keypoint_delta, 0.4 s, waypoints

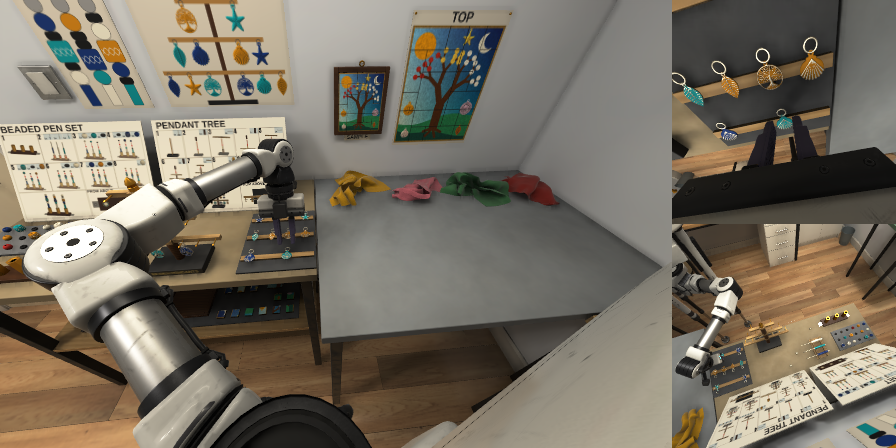R -136 433 435, 2 95 -32, 100 0 8, 24. Base. Camera 484, 0 66 75, 100 0 0

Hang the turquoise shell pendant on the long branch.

R498530500500499500500499500 B500500500
